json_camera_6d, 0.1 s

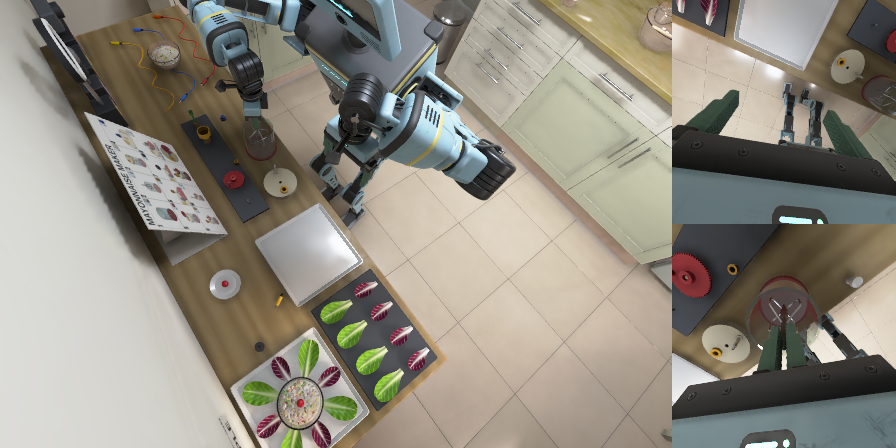R -257 -326 1016, -11 38 92, -12 -92 37, 8. L 24 -140 753, -10 38 92, -71 -67 20, 110. Base. Camera 1819, 10 -38 -92
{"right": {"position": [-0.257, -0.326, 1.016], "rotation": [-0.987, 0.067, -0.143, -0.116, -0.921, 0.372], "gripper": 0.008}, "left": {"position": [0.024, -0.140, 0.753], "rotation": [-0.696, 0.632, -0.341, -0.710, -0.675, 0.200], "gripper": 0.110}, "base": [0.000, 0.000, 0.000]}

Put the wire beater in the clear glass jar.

{"right": {"position": [-0.259, -0.318, 1.035], "rotation": [-0.987, 0.067, -0.144, -0.117, -0.920, 0.374], "gripper": 0.000}, "left": {"position": [0.024, -0.140, 0.753], "rotation": [-0.696, 0.632, -0.341, -0.710, -0.675, 0.200], "gripper": 0.110}, "base": [0.000, 0.000, 0.000]}
